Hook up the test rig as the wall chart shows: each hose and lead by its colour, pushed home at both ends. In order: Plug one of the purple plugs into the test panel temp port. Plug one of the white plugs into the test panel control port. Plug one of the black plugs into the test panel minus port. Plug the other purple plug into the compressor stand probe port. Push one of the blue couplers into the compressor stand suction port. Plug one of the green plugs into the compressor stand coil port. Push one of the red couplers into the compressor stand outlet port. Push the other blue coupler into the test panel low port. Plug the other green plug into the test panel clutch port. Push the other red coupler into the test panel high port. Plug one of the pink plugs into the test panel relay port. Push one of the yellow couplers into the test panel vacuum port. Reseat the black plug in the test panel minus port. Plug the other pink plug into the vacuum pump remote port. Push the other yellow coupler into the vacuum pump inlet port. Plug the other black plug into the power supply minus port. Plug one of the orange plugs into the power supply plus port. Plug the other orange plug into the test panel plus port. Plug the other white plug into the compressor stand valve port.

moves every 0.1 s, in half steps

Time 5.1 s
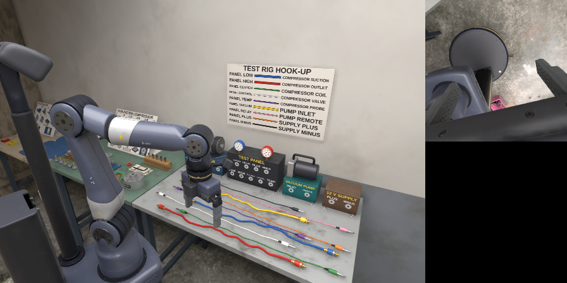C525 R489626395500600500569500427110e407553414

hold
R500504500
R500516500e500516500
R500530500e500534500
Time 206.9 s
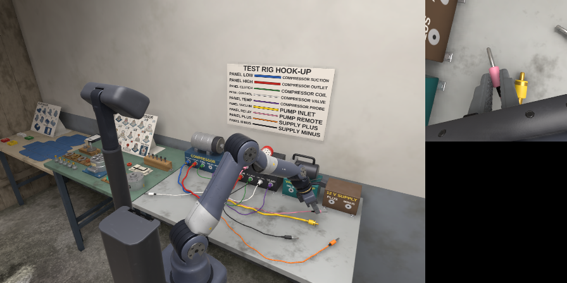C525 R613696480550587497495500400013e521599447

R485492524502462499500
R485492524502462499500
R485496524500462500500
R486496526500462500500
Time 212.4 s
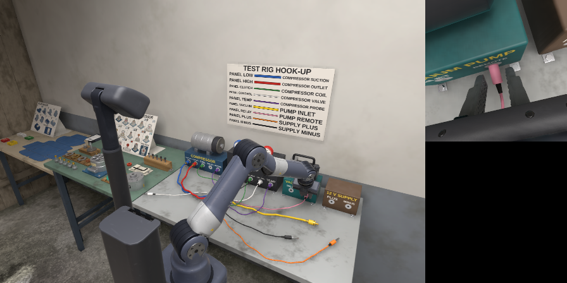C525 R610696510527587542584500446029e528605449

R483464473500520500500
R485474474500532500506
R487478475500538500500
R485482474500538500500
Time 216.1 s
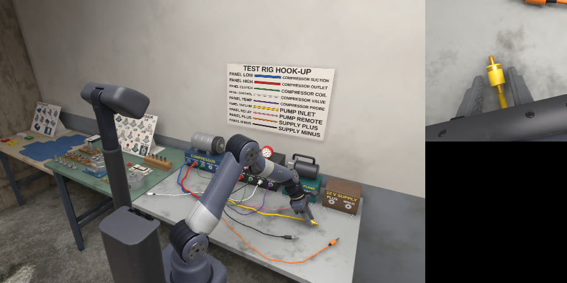C525 R605706473544587477454500411035e523601451

R501502497
R501502497
R500500500500500500465
hold
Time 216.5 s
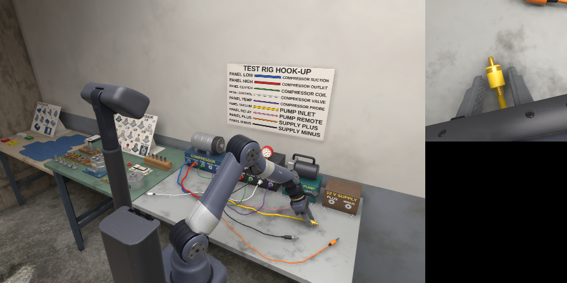C525 R605706473544587477454500411031e523602451

hold
hold
hold
hold
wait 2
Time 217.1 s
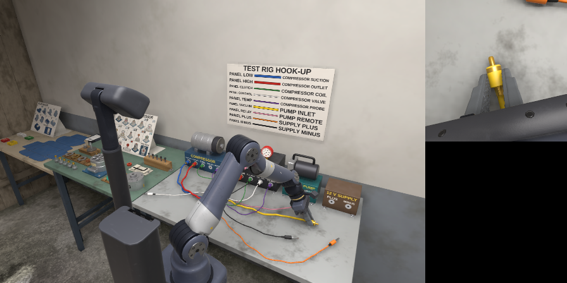C525 R605706473544587477454500411019e523602452

R497478502500498500500
R494460506500492500500
R491456513500480500500
R488462518500468500500
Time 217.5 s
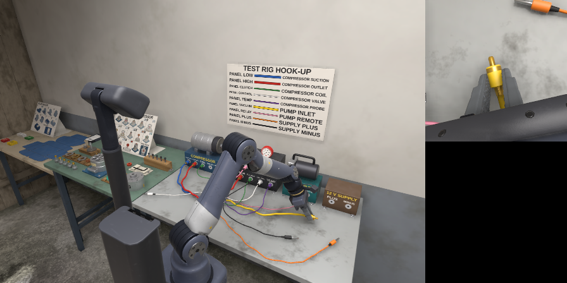C525 R604699475547586481463500407019e520599450

R482468524500464500500
R481474529500464500500
R480480532500462500500
R481484534503462501500
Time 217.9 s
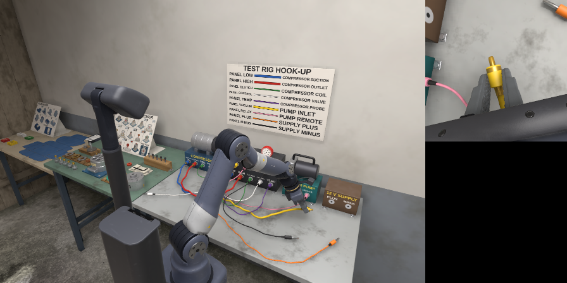C525 R600694482550586495491500400019e514594447

R479488535501462502500
R481492536500462500500
R479496537500462500500
R482496538500462500500
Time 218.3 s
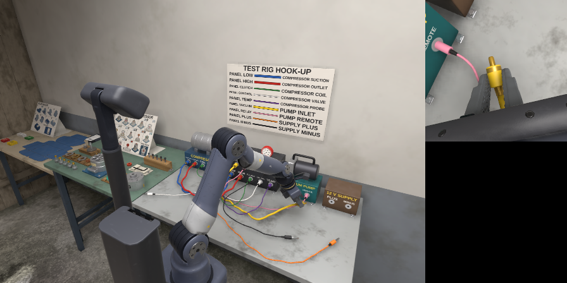C525 R596693490549587509519500402019e510592445

R482498538502464499500
R482500538502464499500
R483502537500462500500
R484504539500462500500
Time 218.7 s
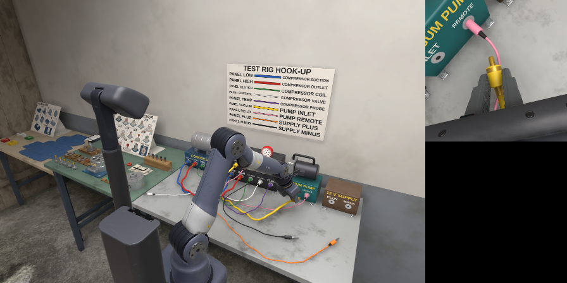C525 R592693499545586523546500411019e510592446

R487506539500462500500
R487508539500462500500
R490510540500462500500
R493510540500462500500
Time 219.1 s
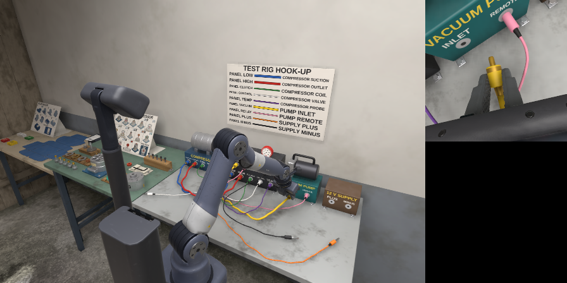C525 R590695507538587533566500425019e512594447

R496512538500462500500
R499514536502464499500
R504512533503472501500
R507510526500482500500
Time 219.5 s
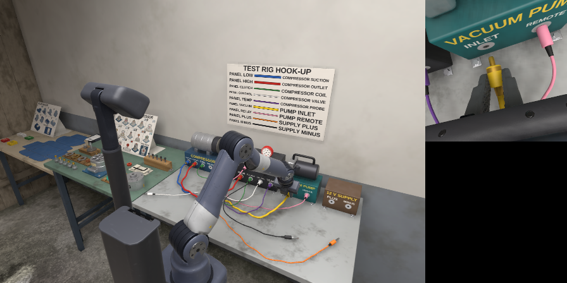C525 R590698515528586542583500444019e517597451

R504506514500490500500
hold
hold
hold
R500498500
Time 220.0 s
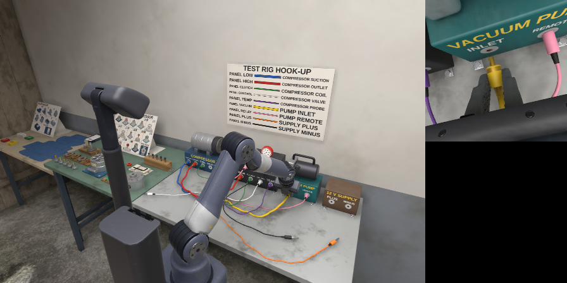C525 R591699517526586543585500447019e519599452

R501498502
R503498505
R505500504500498500500
R504500507
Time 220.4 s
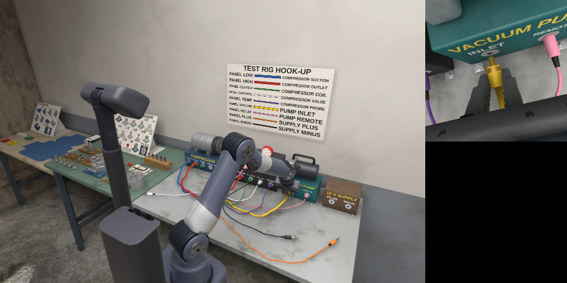C525 R592699518526586543585500447019e519600452

R504498507
R504496507
R504498507
R505498508
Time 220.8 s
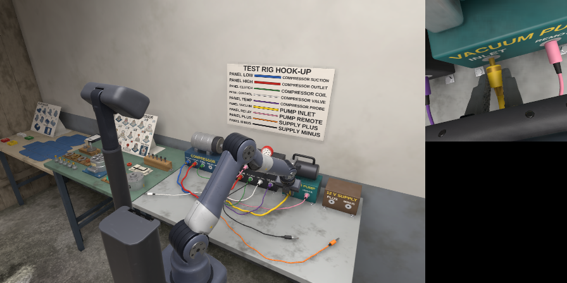C525 R593699519526586543585500448019e520601453

R505498508
R506498510
R508498512
R508498512
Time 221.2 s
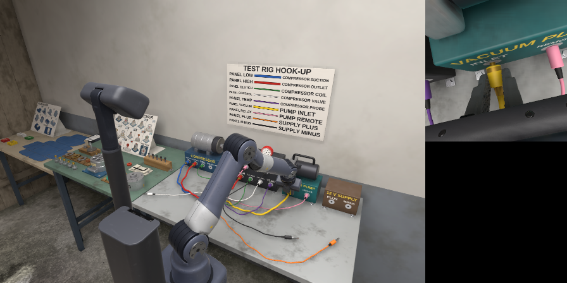C525 R594699521525587543586501448019e521601454

R509498513
R510498515
R510498515
R507498510
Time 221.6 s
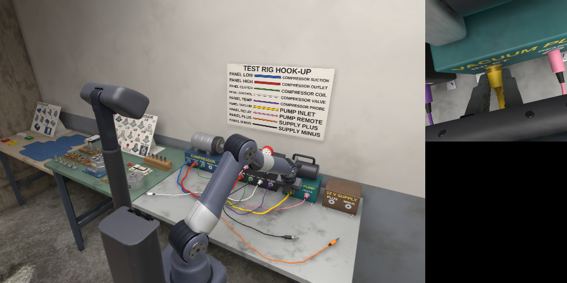C525 R594699522525587542586501448019e521602455

R502498503
R500498500
R498498497
hold
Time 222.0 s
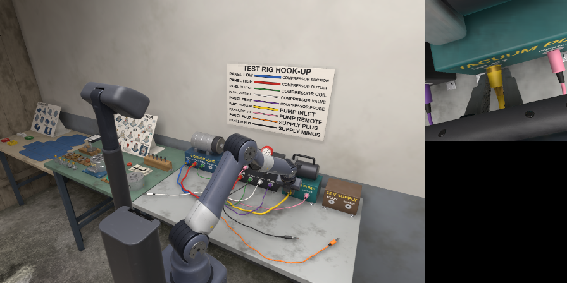C525 R594699522526586543585500448019e521602455

R498498497
hold
hold
R498498497500500500516
hold
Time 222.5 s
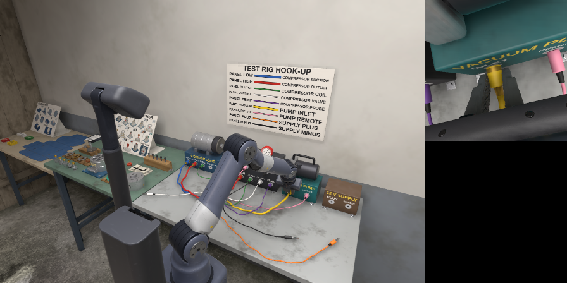C525 R594699522526586543585500448024e521602454

hold
hold
R498492497
R491474487
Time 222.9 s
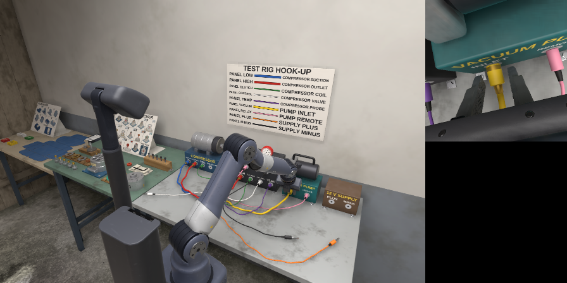C525 R594698521526586543585500448035e521601454

R483454473500504500494
R475440457500518500500
R467434445500530500500
R462438437500536500500
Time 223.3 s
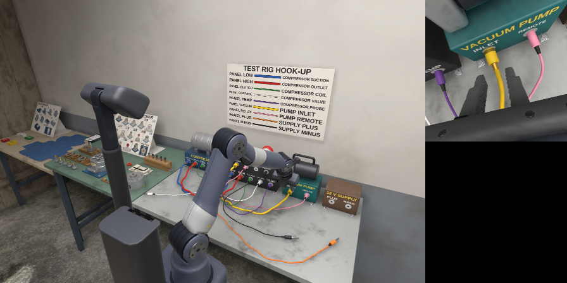C525 R588685511533586539576500436029e511593447

R458446432500536500500
R458456427498536501500
R457464423498538501500
R455472419498538501500
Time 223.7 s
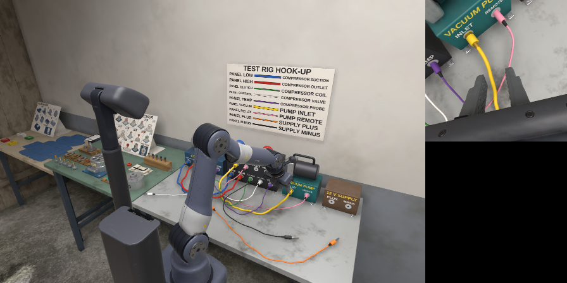C525 R579676496542586528556500417029e496585436

R454478418500536500500
R455486415500536500500
R456496414498536501500
R459504414498538501500
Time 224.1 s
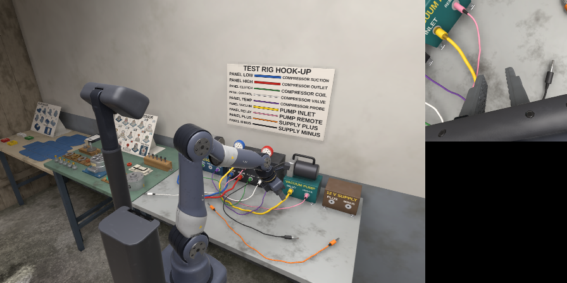C525 R570674480547586518535500406029e483581426

R463514412498538501500
R466526415498536501500
R475540421498536501500
R489558431500538500500
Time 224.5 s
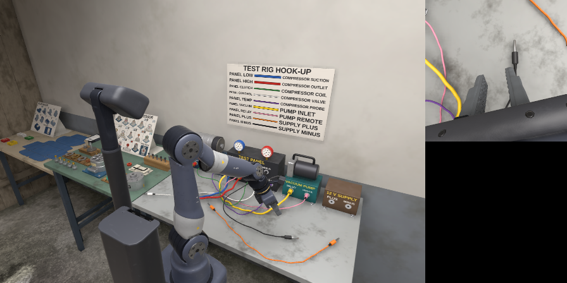C525 R563680460550586502505500400029e475580420

R500568445501534502500
R508560469499524503500
R512542485498514501500
R507522496
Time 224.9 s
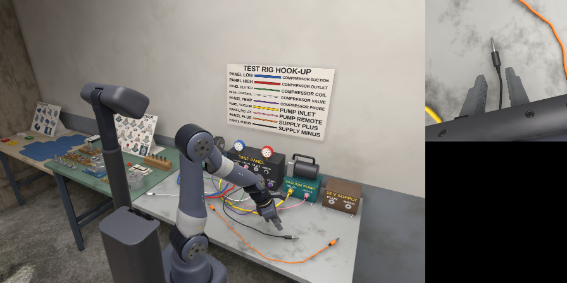C525 R564692454549587494489500401029e483581425

R502506499500502500500
hold
hold
R511516498500502500500
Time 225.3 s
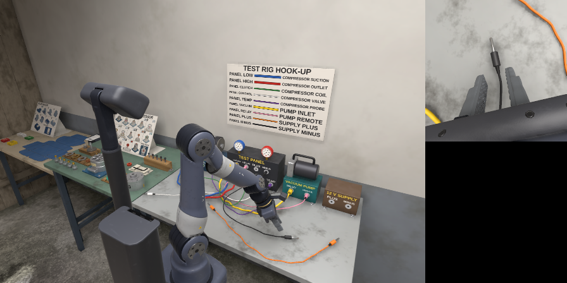C525 R564692454549587494488500401029e484581426

R522534498500504500500
R527542497500506500500
R525538498
R522534498500502500500
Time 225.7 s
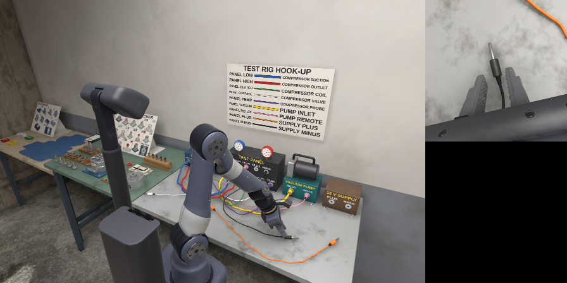C525 R570701453549587493485500401029e494583431

R517528496500502500500
R512520497
R508516497
R506512498
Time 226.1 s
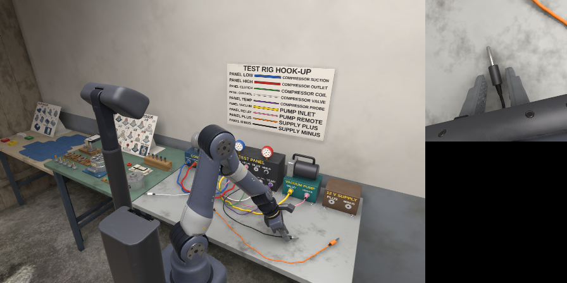C525 R573706453549587492484500401029e500585434

R504506500
hold
R502502499
R502502499500500500471
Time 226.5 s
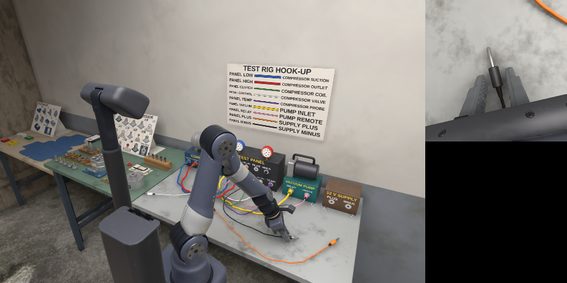C525 R573707453549587492484500401029e501586434

hold
R499498498
hold
hold
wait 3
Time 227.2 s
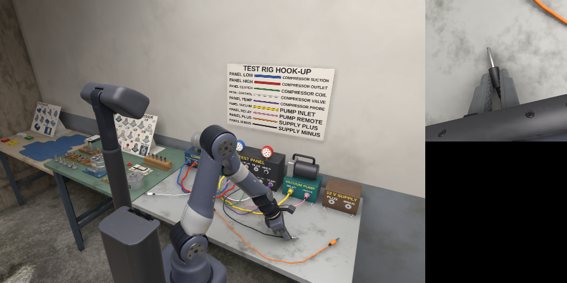C525 R573706453549587492484500401013e501586434

R501476502500498500500
R506450501500494500500
R520430501500482500500
R537422502500470500500
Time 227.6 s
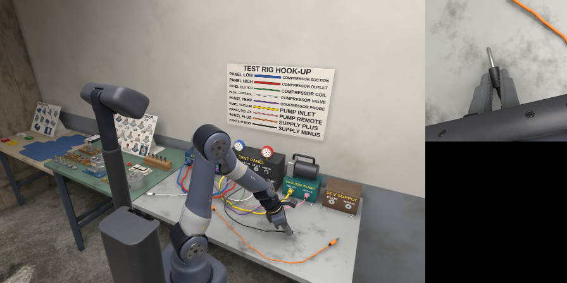C525 R575697453549587495491500400013e495583430

R555428508500464500500
R571442511499462498500
R585462514499462498500
R589478516500464500500
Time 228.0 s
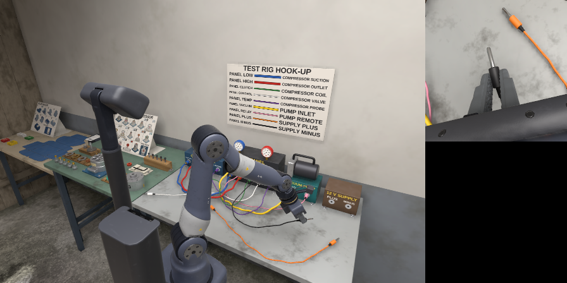C525 R589685455549587509518500402013e496583427

R593490519500462500500
R592498521499462498500
R591506523501464497500
R589512524502464499500
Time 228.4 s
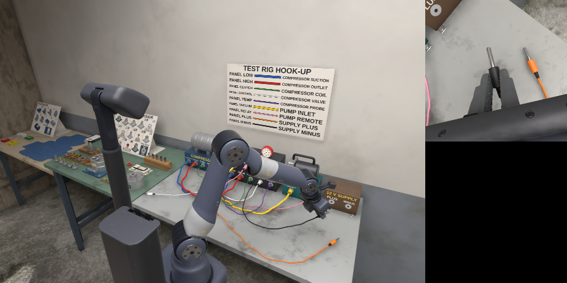C525 R610684460544587522544500410013e513589429

R589518528500464500500
R587524532499462498500
R582528535499462498500
R579530537502464499500
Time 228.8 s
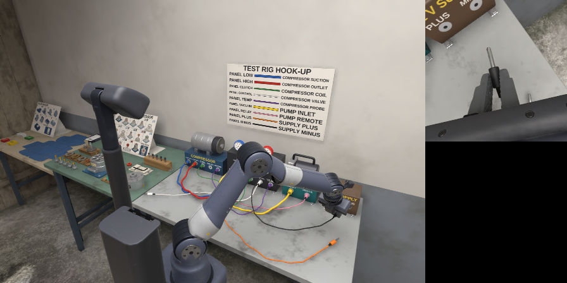C525 R627689465538587532564500423013e532602432

R576532544502466499500
R569534548500466500500
R550530544499474498500
R532522534501484497500
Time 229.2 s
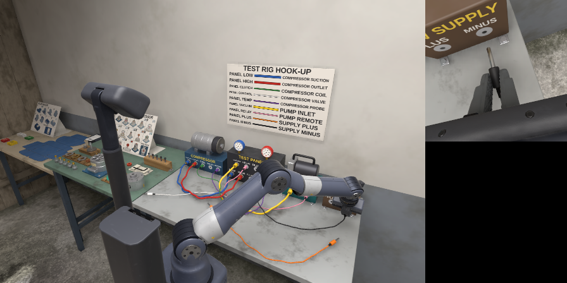C525 R643697476527587540583500444013e548621436

R515508519502492499500
hold
R498496501
R497498499
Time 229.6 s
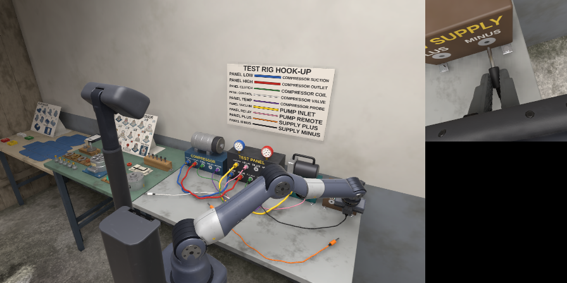C525 R645699478526587542585500447013e550625437

hold
hold
R498498501
R502500503
R504500507
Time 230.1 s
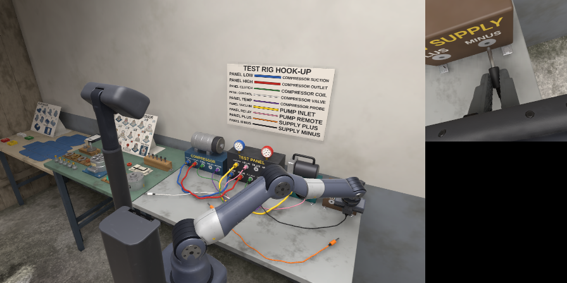C525 R646699479526587542585500447013e550625437

R505498508
R504496509
R504498509
R504498509
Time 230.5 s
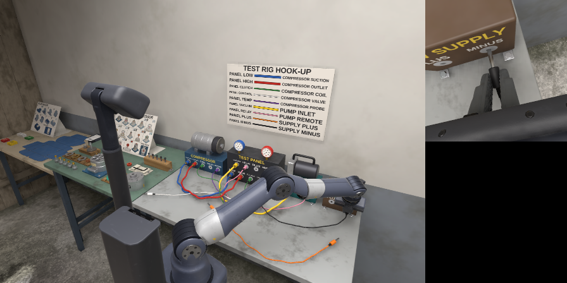C525 R647699481526587542585500447013e551627438

R504498509
R505498508
R504498507
R505498508
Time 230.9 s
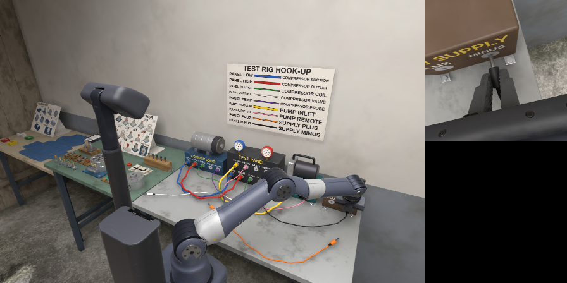C525 R648699483525587542585501447013e552629439

R506498510
R508498512501500497500
R506498510
R506498513
